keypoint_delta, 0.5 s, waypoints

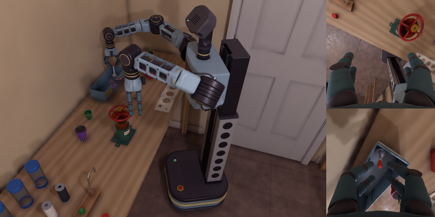R -330 936 1471, 1 100 0, 97 -1 24, 27, tips 19 -22 131, 19 22 131, -19 21 131, -19 -21 131. L -115 695 808, 0 100 0, -13 0 99, 112, tips 19 66 131, 19 -66 131, -19 -66 131, -19 66 131. Base. Camera 1890, 0 67 74, 100 -1 0

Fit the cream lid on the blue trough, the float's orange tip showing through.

R552461475421501494576501508t500461500i500540500m500541500r500459500 L500500500500500500500500500
